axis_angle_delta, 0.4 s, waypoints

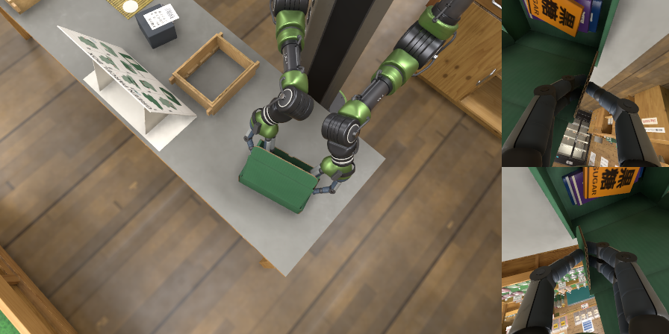R 490 -264 174, 53 -9 -85, 51 83 23, 0, tips 0 -9 144, 12 5 145, -12 5 145. L 579 -78 176, 40 -36 -84, 34 91 -23, 0, tips 0 7 144, 12 -5 145, -12 -10 145. Base. Camera 831 -288 1167, -29 1 -96, -12 99 5

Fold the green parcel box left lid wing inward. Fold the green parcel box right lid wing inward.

right position: -2.9 1.1 -2.7; rotation: -0.51 -0.72 0.47 16.5; thumb: 0.0 1.5 -0.8; index: 0.0 -1.3 -0.7; middle: 0.0 -1.0 -0.4
left position: -2.6 1.6 -2.9; rotation: -0.26 -0.85 -0.46 16.2; thumb: 0.0 -1.6 -0.8; index: 0.0 1.2 -0.6; middle: 0.0 1.1 -0.5
base: 0.0 0.0 0.0
